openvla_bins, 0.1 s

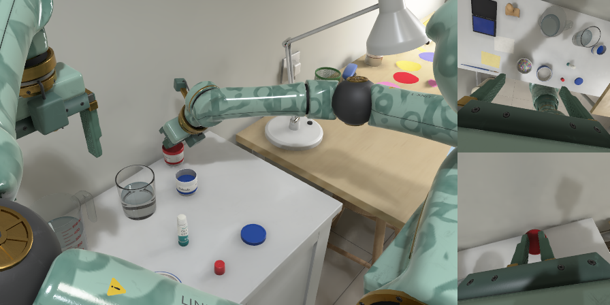R -135 -28 1052, -45 33 83, 71 -43 56, 20. L -222 19 553, -1 80 61, 68 -44 59, 110. Camera 676, 0 -80 -60

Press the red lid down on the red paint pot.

128 124 125 127 128 128 47 128 128 128 128 128 128 255
